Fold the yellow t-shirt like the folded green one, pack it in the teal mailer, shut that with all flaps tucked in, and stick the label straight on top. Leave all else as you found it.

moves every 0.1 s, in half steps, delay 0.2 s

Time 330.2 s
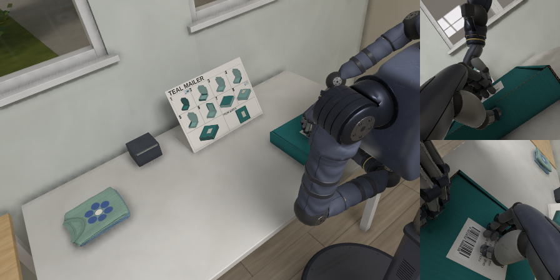C540 R580709491500600501417501445013t514533624i521560625m504562625r488562622l472564610e663617513 L600711469474566571523575438025t515473624i521433626m504433625r488432622l473430609e545688385

R519512478m499501501
R516512480
R516512482 Lt500501500
R513512485
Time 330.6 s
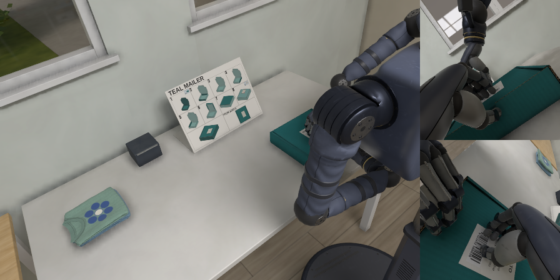C540 R582710487500600501416501445015t515532624i521562625m504562625r488562622l472564610e664616513 L600711469474566571523575438025t515473624i521433626m504433625r488432622l473430609e545688385

hold
Ri501503501m501501500
Lt500499500
hold
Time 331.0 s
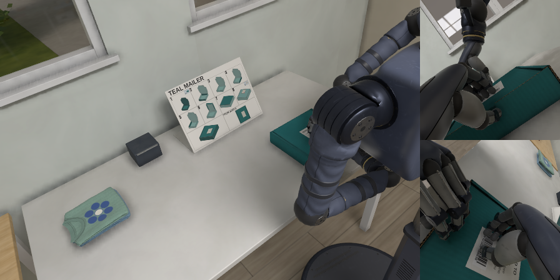C540 R584710484500600501416501445015t515532624i521562625m503561625r488562622l472564610e665615513 L600711469474566571523575438026t515474624i521433626m504433625r488432622l473430609e545688385

R509512498i501502501
R514512502
R517514505
R519514507i500500501m500499500
R520514510i500498500
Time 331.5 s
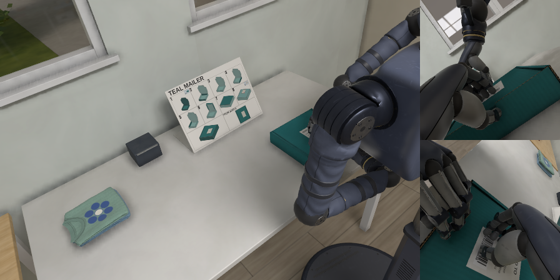C540 R584710484500600501417501445016t515532624i521563626m504562625r488562622l472564610e666615513 L600711469474566571524575438026t515474625i521433626m504433625r488432622l473430609e545688385

R520516510i500495500
R517516513i500492499
R514516517i499489498
R509516519501500498500i499486497
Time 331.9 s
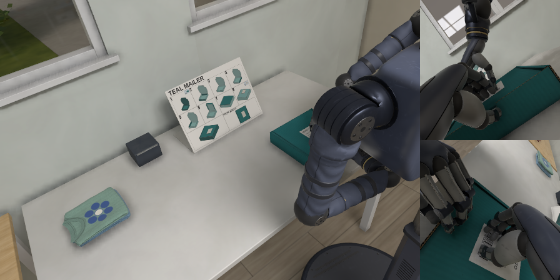C540 R587709486500600500417500445019t515532624i522570628m504561625r488562622l472564610e669616512 L600711469474566571524575438026t515474625i521433626m504433625r488432622l473430609e545688384

R502514521i498485496
R497514524i499488496
R493512523t499500500i499492497
R489512522t496498501i500502501
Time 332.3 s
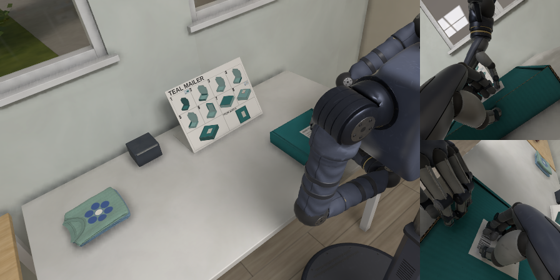C540 R587709488499600499417499445014t516532624i521561626m504561625r488562622l472564610e671618512 L600711469474566571523575438025t515473625i521433626m504433625r488432622l473430609e545688384

R487512523t494497501i500506502
R487512523t493496501i500506502m500502501
R488512526t492495501i500504501
R488514526t493495501i500504501m499502501
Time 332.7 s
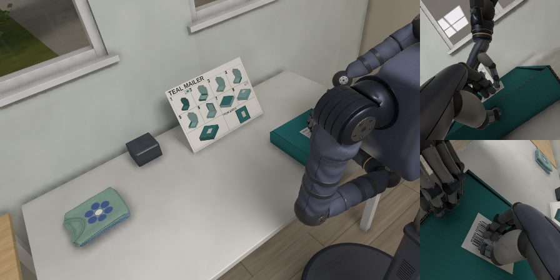C540 R585710492501600500416501445008t519535624i521557625m504560624r488562622l472564610e670619512 L600711469474566571523575439025t515473625i521433626m504433625r488432622l473430609e545688385

R487514523t493495501i500504501m499502501
R486514525t493495501i500504501
R486514527t493495501i500504501
R486514525t493495501m500502502 L499502504
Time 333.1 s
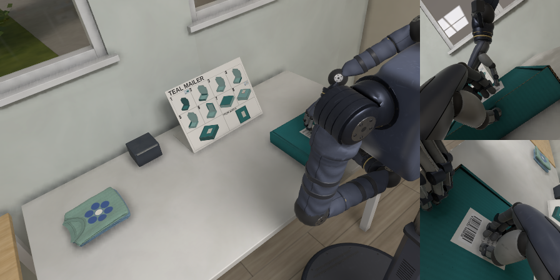C540 R583709496501600500417501445011t516534624i521560625m504561625r488562622l472564610e668621512 L600711469474566571523575439025t515473625i521433626m504433625r488432622l473430609e545688385

R486514525m500502501
R487514523t494495500
R489514524m500502501
R488514526t495496500
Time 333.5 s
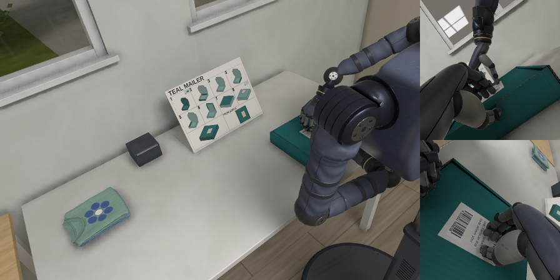C540 R579709501501600500417501445015t514532625i521562626m504561625r488562622l472564610e666622512 L600711469474566571523575439025t515473625i521433626m504433625r488432622l473430609e546688385

R489514522i500501500
R490514520t498498500
R490514520t498499500m500502501
R493514517
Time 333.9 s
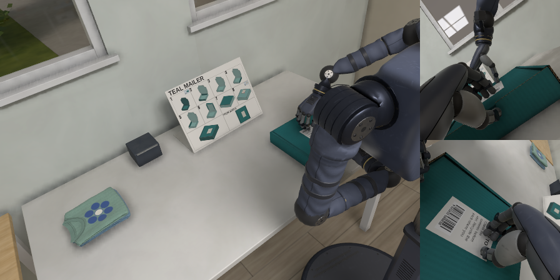C540 R577709505501600500417500445017t513530625i521562626m504561625r488562622l472564610e664624512 L600711469474566571523575438025t515473625i521433626m504433625r488432622l473430609e546688385

Rt498500500i500500501
Ri500499500m500501500
Rt498500500
R501514504t499501500
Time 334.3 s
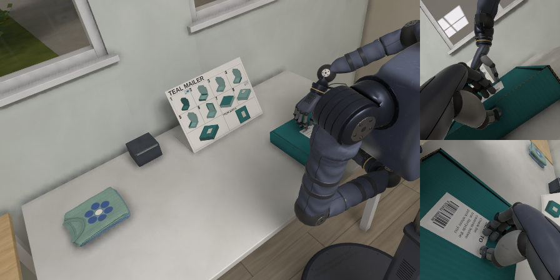C540 R575709507500600500417500445017t513530624i521562626m504562626r488562622l472564610e662625511 L600711469474566571523575439025t515473625i521433626m504433625r488432622l473430609e546688385

R501504504t499491500i499510500m500508500r500509500l501509500 L501498496t500508500i500492500m500492500r500492500l500493500
R501488504t499480499i499521499m500516499r500517500l501514500 L508490488t500516500i500484500m500484500r500484500l500486500
R503470503t500469499i499529499m500522500r500524500l498523500 L509482484t500523500i500477500m500481501r500477500l500478498
R506454502499500502500t502473499i500527499m500524500r500520501l499523497 L504474485t500526500i500475500m500478501r500481500l499478495
R515446506499504504500t502477499i500519500m500525500r500524500l500521493e528466504 L491466487t500524498i500477498m500476499r500477499l499481493
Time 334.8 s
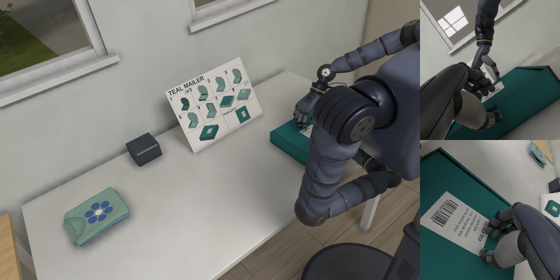C540 R575708508501600500417501445034t513522624i521572625m504571625r488571622l473572610e663624512 L601711468474566571523575438041t515481625i521425626m504425625r488424622l473422609e546688384

R526444512499506504500t501486499i501514499m500520500r500518499l501514493 L480454490
R538444519496508505500r500512499 L467452491m500491499
R547446524496508505500r500506499 L460456488
R559454526496508505500i500501500l499505497 L449464487r500499500e449486489
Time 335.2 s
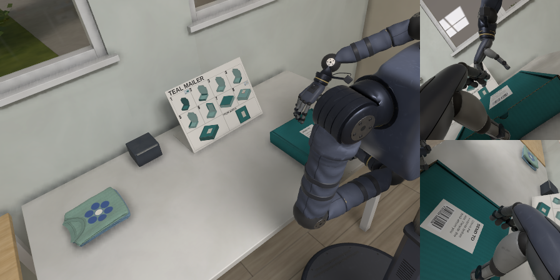C540 R578699509499600500416499446092t515492624i521600625m504599626r488597623l473595607e669617512 L600704465474566571523575438096t515509624i521397625m504399626r488399622l472398604e544688381

R566458525496510505500r500502500 L437472486501498502500e439482489
R573462527496512505500 L422478488e430476482
R581466530496512505500l499504498 L408482488502498501500e420466475
R587470531496514505500 L401484488502496501500e414456473
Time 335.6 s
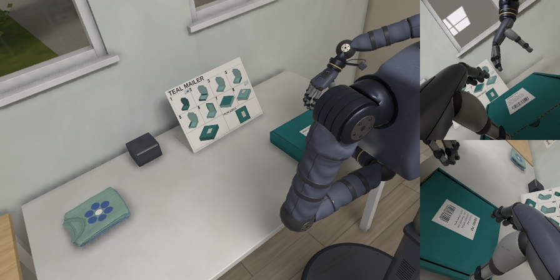C540 R591686515494600498412493453096t515488623i521606624m504606626r488607621l473600604e685613509 L588694462474566571523575438096t515512623i521394624m504394625r488393621l472396602e533685378

R590474528496514505500 L398486487502496501500e415448471
R586476527496512505500 L398488485502496501500e417442470
R580480525496512505500 L403490482502496501500e423438469
R576482524499512504500 L409492484
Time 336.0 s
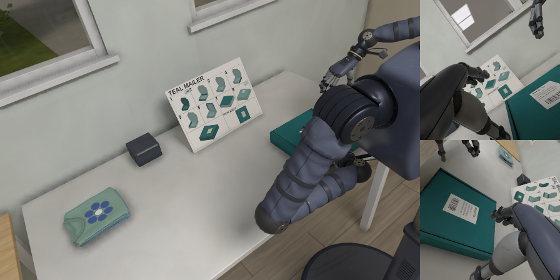C540 R610679522489599497408488463096t515488623i521606624m504606626r488607622l472604602e703611501 L567691459472565571524576440096t515512623i521394624m504394625r488393621l472396602e514675372

R572484523499510504500 L411494483500496500500
R569484520499508504500 L416494482
R565486519499510504500e534488468 L421494483499496502500
R560490517498510501500e527488472 L426496483
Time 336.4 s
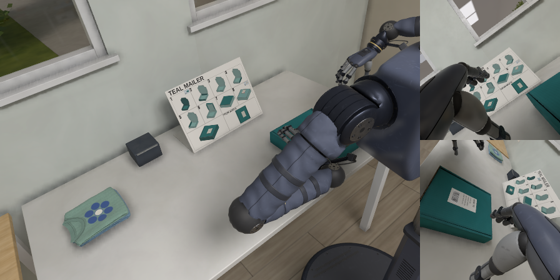C540 R627675527484599496406484471096t515488623i521606624m504606626r488607622l472604602e715610492 L546689455471565570526576441096t515512623i521394624m504394625r488393621l472396602e498660365

R554492514498508501500 L430498484502496501500
R549494512499506502500 L435498485
R542494512499506502500 L446498486500498500500
R537496509499506502500 L454500487
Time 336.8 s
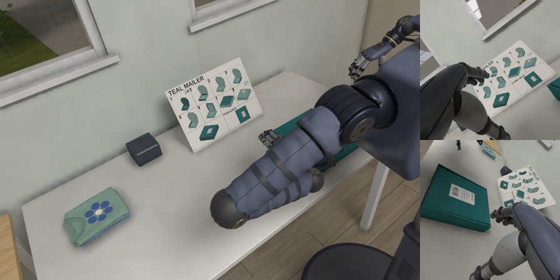C540 R640672531482598496404481478096t515488623i521606624m504606626r488607622l472604602e722609485 L529688451469564570527577441096t515512623i521394624m504394625r488393621l472396602e489645359

R531498507499506502500 L458500488500498500500
R522498504 L471500492
L488500497
hold
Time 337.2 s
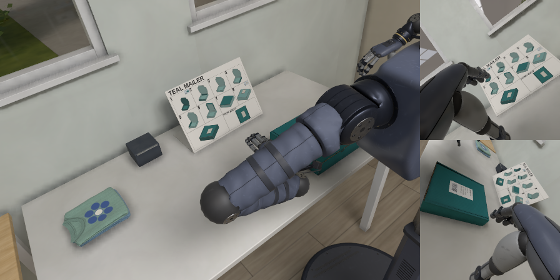C540 R648671533480598497404480482096t515488623i521606624m504606626r488607622l472604602e726609481 L519687449469564570527577442096t515512623i521394624m504394625r488393621l472396602e485635356

hold
R500500500 L500500500
hold
R500500500
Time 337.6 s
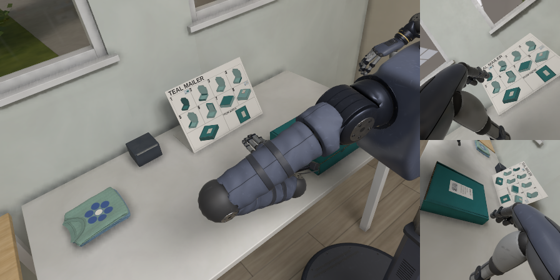C540 R650671533480598497404480483096t515488623i521606624m504606626r488607622l472604602e726609481 L516687448468564570528577442096t515512623i521394624m504394625r488393621l472396602e485634356

hold
hold
hold
hold
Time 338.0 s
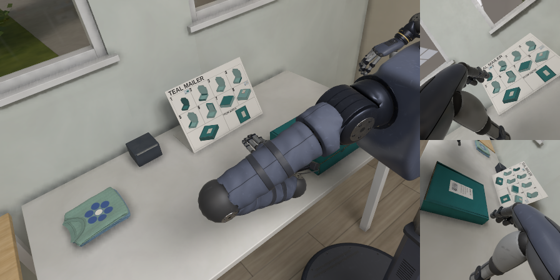C540 R650671533480598497404480483096t515488623i521606624m504606626r488607622l472604602e726609481 L516687448468564570528577442096t515512623i521394624m504394625r488393621l472396602e485634356

hold
hold
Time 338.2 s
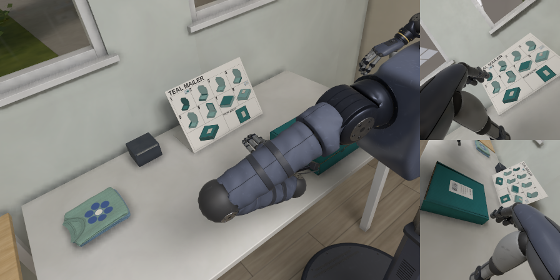C540 R650671533480598497404480483096t515488623i521606624m504606626r488607622l472604602e726609481 L516687448468564570528577442096t515512623i521394624m504394625r488393621l472396602e485634356

hold
hold
hold
hold
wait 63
done
